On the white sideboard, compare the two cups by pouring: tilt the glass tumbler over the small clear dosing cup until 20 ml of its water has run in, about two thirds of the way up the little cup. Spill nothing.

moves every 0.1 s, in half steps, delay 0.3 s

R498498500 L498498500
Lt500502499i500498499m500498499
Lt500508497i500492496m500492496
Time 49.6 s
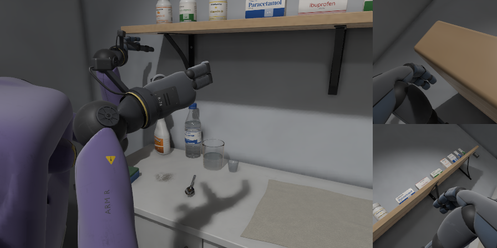C517 R495517382509494599597480490083t517489604i526592607m507592607e473583295 L461503498580501561558525423083t517511604i526408607m507408607e435582469

Lt499513492i500485491m500485491
Lt499516489i500484488m500484489
Lt499513489i500487489m500490492
Lm500492494
Li500496497m500496497
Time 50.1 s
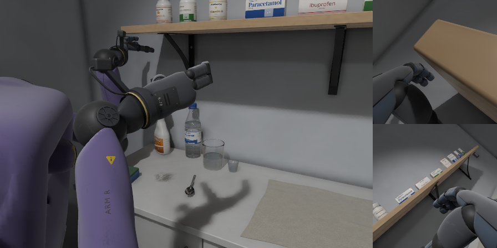C517 R495517382509494599597480490083t517489604i526592607m507592607e473583295 L461503498580501561558525423083t516524597i526395599m507395599e435582469

Lt501501498
Lt501500500i500501501m500501501
L495500487498498498500t501494506i500512509m500512509
L493504471494492495500t500489509
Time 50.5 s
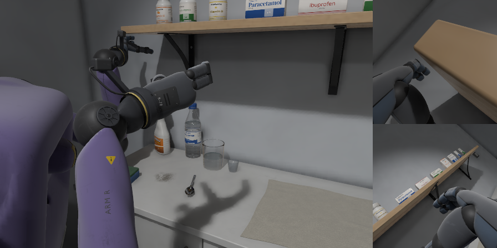C517 R495517382509494599597480490083t517489604i526592607m507592607e473583295 L461503498580501561558525423083t516531590i526387592m507387592e435582469

L495512449490488495500t500492507i500504502m500503502
L498520434486484497500t500496502i500502500m500500499
L506528420484482498500t500504497i500503502m500503502e524498440
L517536409484480500500t500501499i500504503m500504503e520500436
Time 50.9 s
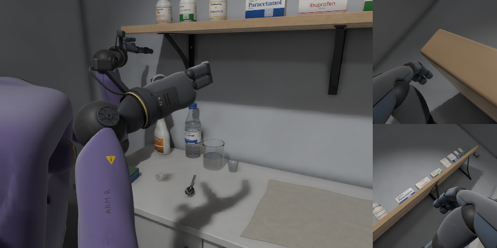C517 R495517382509494599597480490083t517489604i526592607m507592607e473583295 L460504492576501564563521425083t516522598i526397600m507397600e437582464

L531542411485482507500t500499501e514504433
L548546420489488513500t500497502e510500455
L564546436492494519500t500497502e507500473
L577546455496498526500t500494502i500506502m500503501
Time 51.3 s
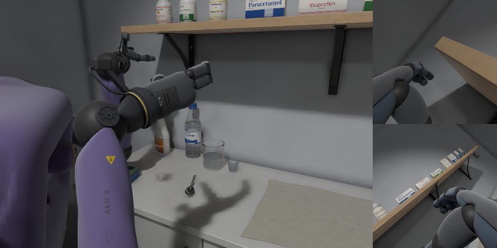C517 R495517382509494599597480490083t517489604i526592607m507592607e473583295 L464512474567510574572514432083t517523598i526400601m507400601e442582450

R496496500 L585546470497504532500t501487505i500512503m500507502
L592546483499508534500t500500501i500499500m500499500e501498490
L591542495503510534500t501504499e505490511
L590540505505512537500t500506498e508484525
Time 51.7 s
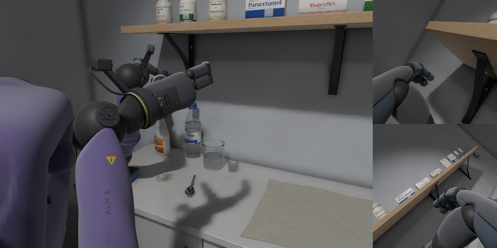C517 R495517382509494599597480490083t517489604i526592607m507592607e473583295 L480523463562525575570525433083t517515601i526404603m507404603e443583443

L587538510503514534500e508484523
L585538514503516534500e508486517
L583538518505518535500e507486515
L580538520505518535500e507484511
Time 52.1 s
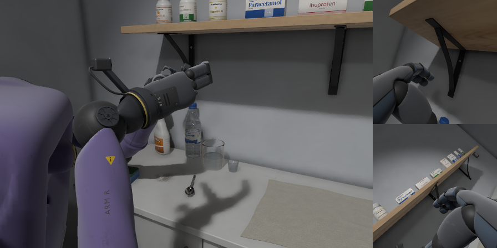C517 R495517382509494599597480490083t517489604i526592607m507592607e473583295 L500533463559539571556543429083t517519600i526400602m507400602e444580447

L574534521505516531500
L568532521505516529500
L556528519504514526500e509482509
L545522516502512520500e509480513
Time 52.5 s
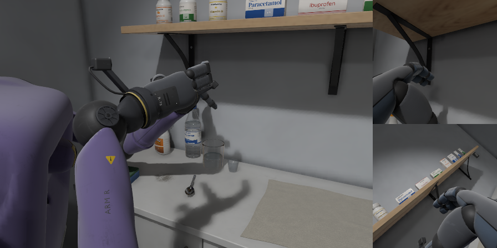C517 R495517381509494599597480490083t517489604i526592607m507592607e473583295 L518542466555551566535558426083t517519600i526400602m507400602e446577449

L527512513503508512500
L508502505
hold
hold
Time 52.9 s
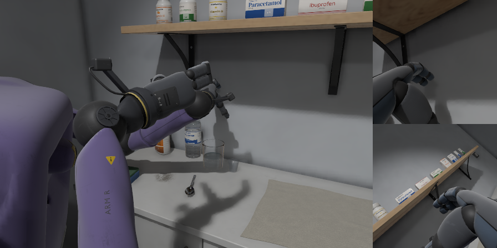C517 R495517382509494599597480490083t517489604i526592607m507592607e473583295 L528548470552558563520564426083t517519600i526400602m507400602e447573450

hold
hold
hold
L496494500
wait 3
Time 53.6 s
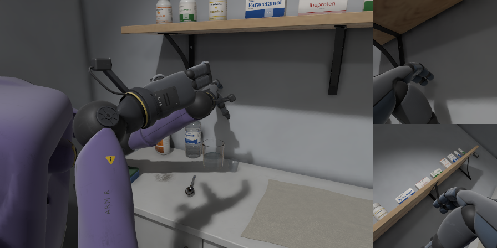C517 R495517382509494599597480490083t517489604i526592607m507592607e473583295 L528548470552558563519564426083t517519600i526400602m507400602e447573451

hold
L498496500
L500494496498504498500
L505490490495506493500e503490508
L507488487493508491500e507484515
L509486485493510489500e506482517
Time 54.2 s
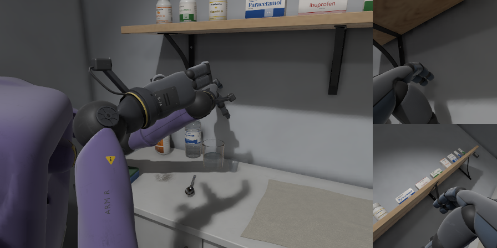C517 R495517382509494599597480490083t517489604i526592607m507592607e473583295 L528548469552558563519564425083t517519600i526400602m507400602e447573450

L512484479491514487500e504480518
L513484473489516487500e504476520
L513486471487516487500e506472523
L511492471485518489500e505470527
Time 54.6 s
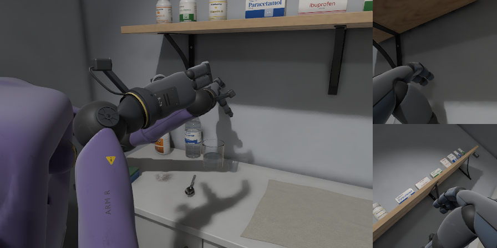C517 R495517382509494599597480490083t517489604i526592607m507592607e473583295 L531546466561557556518559421083t517519600i526400602m507400602e448570454

L509496471483518490500e503468528
L507500471481516492500e503464530
L505506472480514494500e503460532
L500514478480512498500e499460534
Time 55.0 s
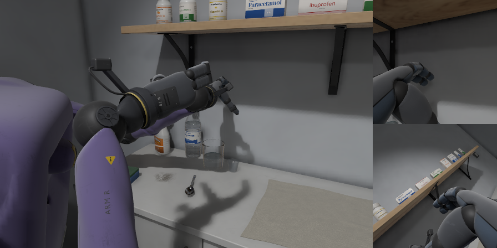C517 R495517382509494599597480490083t517489604i526592607m507592607e473583295 L535544459572555542512549414083t517519600i526400602m507400602e449564460

L493520485478510500500e497460534
L487528491478506504500e495458534
L480536500477500508500e493458533
L475540508477496510500e493458531
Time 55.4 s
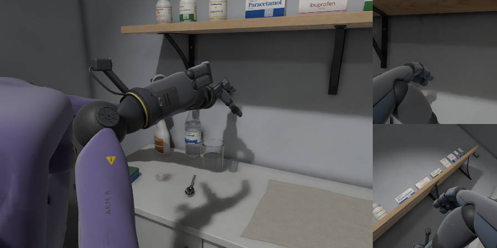C517 R495517382509494599597480490083t517489604i526592607m507592607e473583295 L536546453578557526505536407083t517519600i526400602m507400602e449555468

L470542515479492512500e489460531
L464542523481488514500e489462529
L459542528481484514500e487464529
L457542534483482514500e485466527
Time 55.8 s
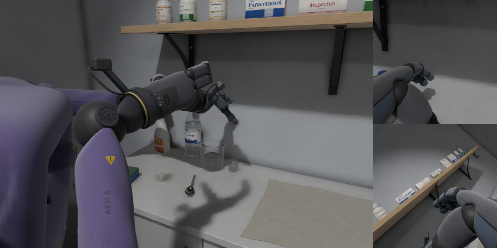C517 R495517382509494599597480490083t517489604i526592607m507592607e473583295 L532555453574565516504520402083t517519600i526400602m507400602e447546475

L454536536485480515500e486468523
L453532534485478515500e486472521
L453530532487478513500e488476517
L457524530491480511500e489478515
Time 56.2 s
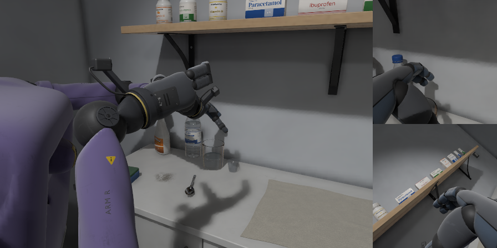C517 R495517382509494599597480490083t517489604i526592607m507592607e473583295 L523565460565574516515508401083t517519600i526400602m507400602e444538482

L461520526493482511500e489482513
L466514523493484509500e493488507
L472510517495488506500e493490507
L481506510498492504500e498494504
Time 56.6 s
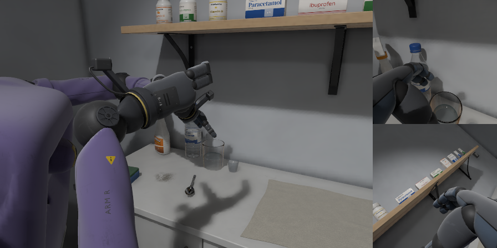C517 R495517382509494599597480490083t517489604i526592607m507592607e473583295 L514572467556581519530501405083t517519600i526400602m507400602e441534486

L489502505
hold
hold
hold
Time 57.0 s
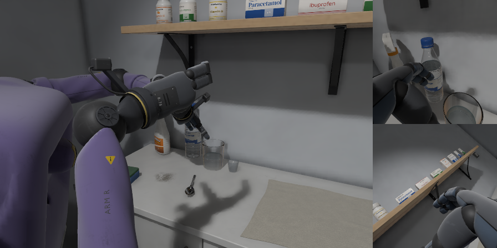C517 R495517382509494599597480490083t517489604i526592607m507592607e473583295 L509575470551584520537500407083t517519600i526400602m507400602e439532487

hold
hold
L508506499500498500500
L516518500500496500500
L522530504500494500500
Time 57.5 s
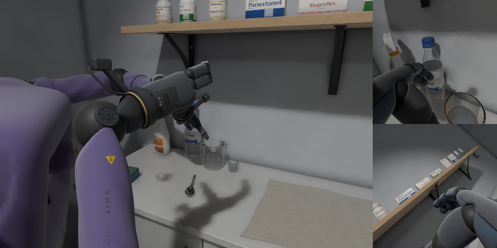C517 R495517382509494599597480490083t517489604i526592607m507592607e473583295 L509575470551584520537500407083t517519600i526400602m507400602e439532487

L526538506
L529544509500498500500
L529546511
L525540510e512520479
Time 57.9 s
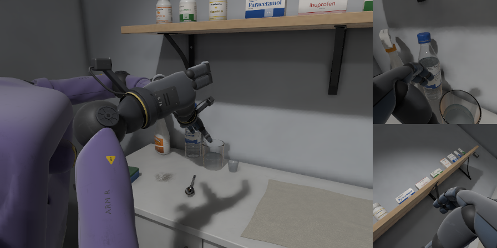C517 R495517382509494599597480490083t517489604i526592607m507592607e473583295 L513580471550584522540500408083t517519600i526400602m507400602e442536484

L519534510e512514481
L513522507
L508516505
L504506500
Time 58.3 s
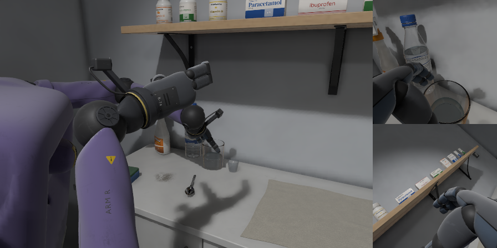C517 R495517382509494599597480490083t517489604i526592607m507592607e473583295 L519589473549584522541500409083t517519600i526400602m507400602e445540480

L498500500
hold
hold
Lt500495502i500505503m500505503
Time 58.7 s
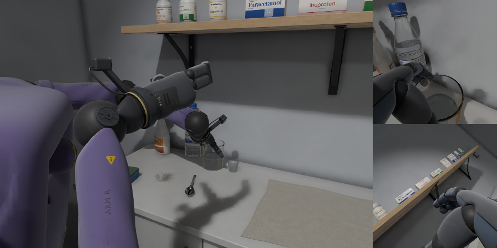C517 R495517382509494599597480490083t517489604i526592607m507592607e473583295 L521593474549584522540500409083t517519600i526400602m507400602e445541479

Lt500494503
Li500505503m500505503
Li500505502m500505502
Lt500494503i500505502m500505502
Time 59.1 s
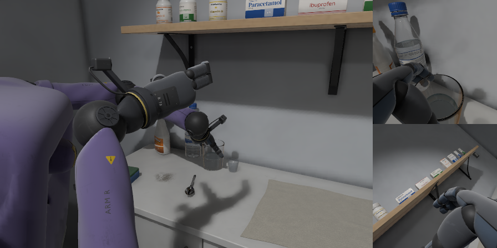C517 R495517382509494599597480490083t517489604i526592607m507592607e473583295 L521593474550584522540500409083t517516602i526403604m507403604e445541479

Lt500495502i500505501m500505501
Lt500499500i500504500m500504500
Lt500502499i500502500m500505500
Li500499500m500505500
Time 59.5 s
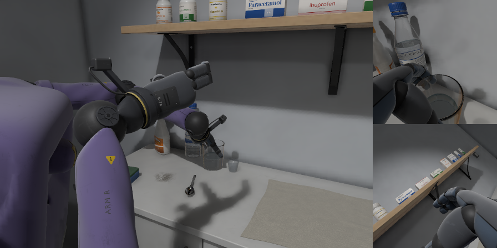C517 R495517382509494599597480490083t517489604i526592607m507592607e473583295 L521593474550584522540500409083t517511604i526409606m507409606e445541479

Lm500506500
Li500498500
hold
hold
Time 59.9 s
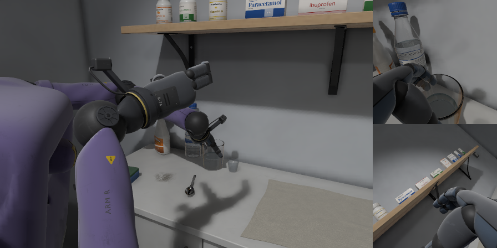C517 R495517382509494599597480490083t517489604i526592607m507592607e473583295 L521593474550584522541500409083t517513603i526411606m507411606e445541479

Lm500506500
hold
Lt500494502i500505501m500503501
Lt500484504i500512501m500507501
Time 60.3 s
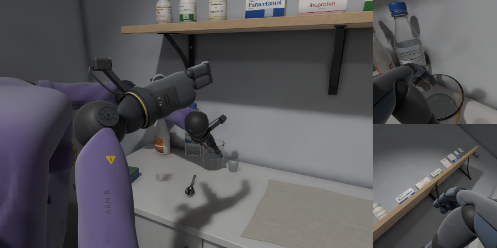C517 R495517382509494599597480490083t517489604i526592607m507592607e473583295 L521593474550584522541500409083t517513603i526412606m507412606e445541479

Lt501474504i500519500m500510501
Lt501476503i500520500m500509501
Lt502475503i500525498m500515500
Lt502478502m500516499
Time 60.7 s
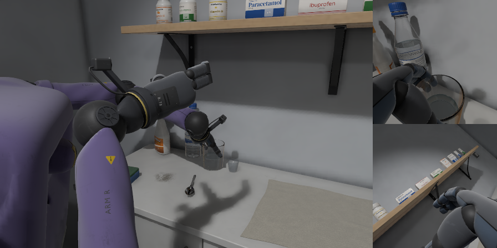C517 R495517382509494599597480490083t517489604i526592607m507592607e473583295 L521593474550584522540500409074t516505606i526415607m507415607e445541479

Li500523498
hold
L498496500
L498486500
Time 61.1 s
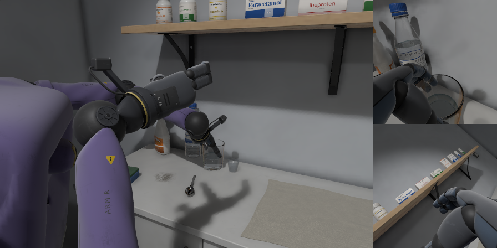C517 R495517382509494599597480490083t517489604i526592607m507592607e473583295 L521593474550584522540501409071t515502606i526415607m507415607e445541479

L498474500
L500464500500508498500
L500466500500518500500t504479502
L502470500502524502500
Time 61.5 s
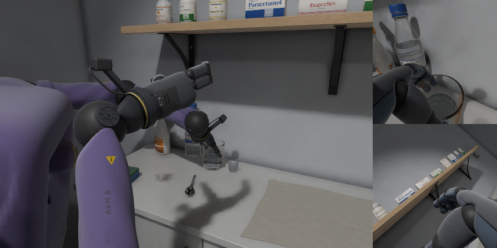C517 R496517382509494599598480490083t517489604i526592607m507592607e473583295 L521591474549584522540500409071t515502606i526415607m507415607e445540479

L504474502506526505500
L506480501509530507500
L506484501511532509500
L506484499511532511500e495482506
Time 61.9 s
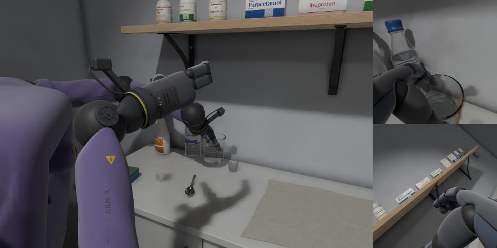C517 R495517382509494599597480490083t517489604i526592607m507592607e473583295 L522585474551585515525502403071t516502606i526415607m507415607e443537483

L508486499513532513500e496482504
L508488499513532515500e498486502
L508490499512530517500e498490502
L510490499510530517500e500492500
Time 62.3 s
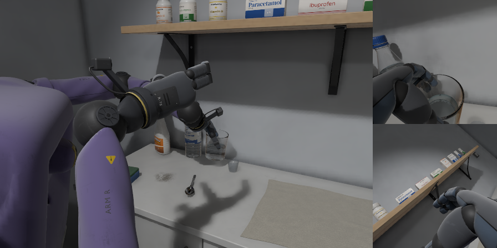C517 R495517382509494599597480490083t517489604i526592607m507592607e473583295 L524583474547588511501512401071t516502606i526415607m507415607e441533485

L510490499510530517500e504492496
L508492499512528519500e503486494
L508494499512528521500
L510494499512526521500
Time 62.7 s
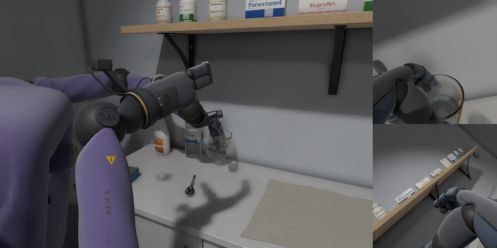C517 R495517382509494599597480490083t517489604i526592607m507592607e473583295 L527582474537592509476519405071t516502606i526415607m507415607e440531486

L510496497512526523500
L510496497512524523500
L508498499514522525500
L508500497514522525500
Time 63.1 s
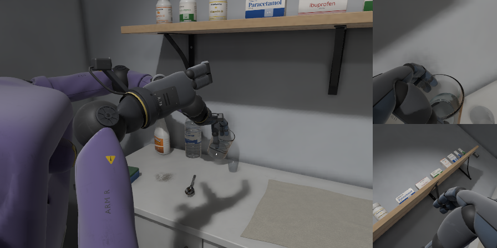C517 R495517382509494599597480490083t517489604i526592607m507592607e473583295 L529583474523597512454521414071t517502606i526415607m507415607e441529484

L506502497514520525500
L504502496512516523500
L502502498512512521500t501480502i500524498m500516500
L502502498510508517500
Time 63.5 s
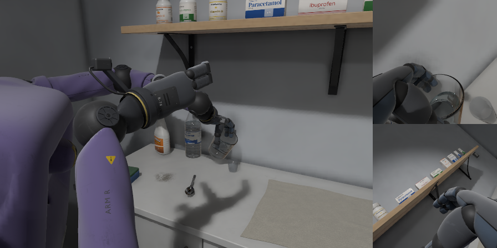C517 R495517382509494599597480490083t517489604i526592607m507592607e473583295 L531584473507598519437519425071t517502606i526415607m507415607e444528480

L500502498509506515500
L498502498505504511500
L498500498503504506500
hold
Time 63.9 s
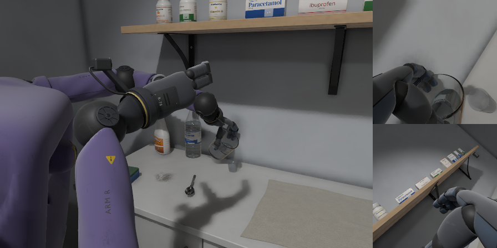C517 R495517382509494599597480490083t517489604i526592607m507592607e473583295 L531586473495596526429515431072t517503606i526415607m507415607e447529475

L496494500502500500500
L496494500
hold
hold
